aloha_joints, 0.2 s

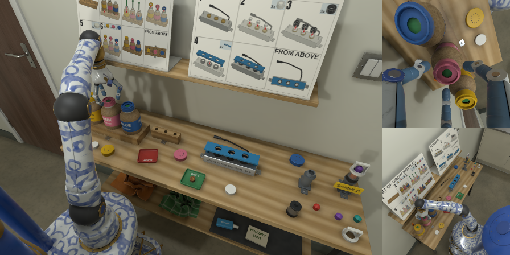R joints -14 17 15 67 -5 97 -92, 468 185 192, 1 0 -100, -50 87 -1, 67, tips 0 -41 146, 36 22 146, -36 21 146. Torso joints 313. Base. Camera -172 -458 747, 70 27 -66, 36 -93 0
[-0.238, 0.288, 0.268, 1.162, -0.083, 1.688, -1.606, 0.47, 0.000, -0.041, 0.146, 0.036, 0.022, 0.146, -0.036, 0.021, 0.146, 0.313, 0.000, 0.000, 0.000]

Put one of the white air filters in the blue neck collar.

[-0.187, 0.187, 0.250, 1.228, -0.061, 1.692, -1.644, 0.49, 0.000, -0.042, 0.146, 0.038, 0.022, 0.146, -0.037, 0.021, 0.146, 0.313, 0.000, 0.000, 0.000]
